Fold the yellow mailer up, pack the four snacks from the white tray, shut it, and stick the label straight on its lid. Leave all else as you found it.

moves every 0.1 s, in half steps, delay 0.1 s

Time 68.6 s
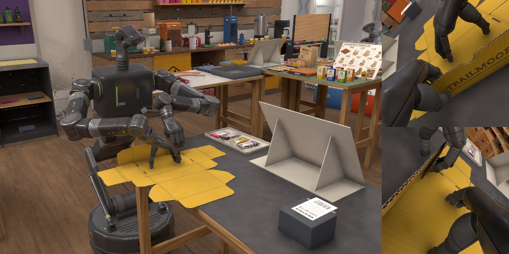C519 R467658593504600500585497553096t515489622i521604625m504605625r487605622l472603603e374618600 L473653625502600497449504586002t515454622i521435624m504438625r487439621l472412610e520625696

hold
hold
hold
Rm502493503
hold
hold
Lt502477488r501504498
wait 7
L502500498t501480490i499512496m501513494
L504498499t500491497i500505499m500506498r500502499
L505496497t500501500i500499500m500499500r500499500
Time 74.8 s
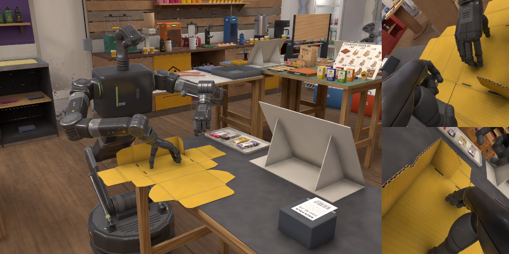C519 R467658593504600500585497553096t515489622i521604625m504604625r487605622l472603603e374618600 L505636614498600494523506597030t516484607i516422609m506456574r490460566l479461560e531615711

L523512476496524499500t500496499i500503499m500500499r500500499l500500499
L521512475496524499500t500501499i500500499m500500501l501500500
L523514476498522502500i500499500r500501500
L523514474498524502500r500500501l500500501
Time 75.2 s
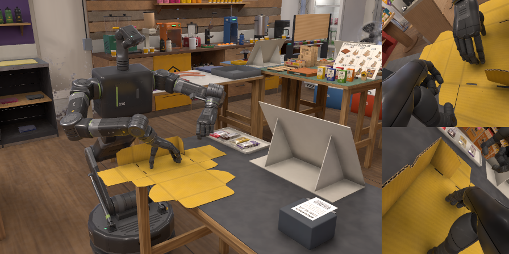C519 R467658592504600500585497553096t515489622i521604625m504604625r487605622l472603603e374618600 L510638609496600493540508591025t516481607i516425608m506456574r490460565l479461559e529616706

L523516474498524500500
Rt497506501 L524522472498524500500
L524534470500522500500
Rm501495502 L522544468500520498500
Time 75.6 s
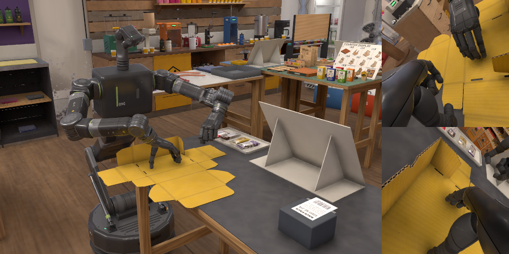C519 R467658592504600500585497553096t515489622i521604625m504604625r487605622l472603603e374618600 L514642604494600492555510583027t516482606i516424608m506456574r490460566l478461560e525616699

L518554471503512496500
L513560474503506496500
L511564476503502494500
L506560479503500496500
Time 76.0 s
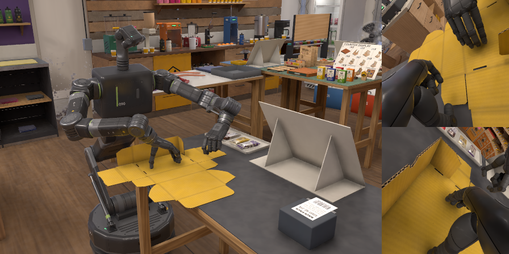C519 R467658592503600500585497553096t515489622i521604625m504605625r487605622l472603603e374618600 L518653598495600494563508578027t516482606i516424608m506456574r490460566l478461560e519617690

L502544488
L499528496498500500500
L493512495
L487506493i500499500
